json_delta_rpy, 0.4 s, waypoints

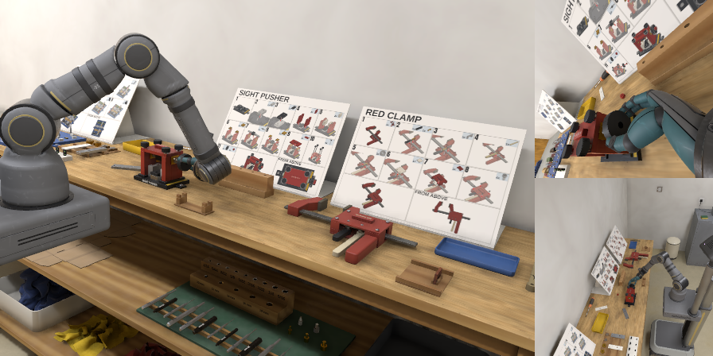R 474 -44 79, 0 100 0, 87 0 -50, 40, tips 12 13 104, 20 65 105, 6 65 105. Base. Camera -444 -924 422, 80 53 -28, 57 -82 7

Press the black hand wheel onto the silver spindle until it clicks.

{"arm": {"position": {"x": 0.6, "y": 6.0, "z": -0.4}, "rotation": {"roll": 0.3, "pitch": 0.0, "yaw": 0.0}, "grip": 0.31, "thumb": {"thumb_x": 1.5, "thumb_y": 19.6, "thumb_z": -3.9}, "index": {"index_x": -1.0, "index_y": -10.5, "index_z": -1.7}, "middle": {"middle_x": -0.3, "middle_y": -9.6, "middle_z": -2.6}}}
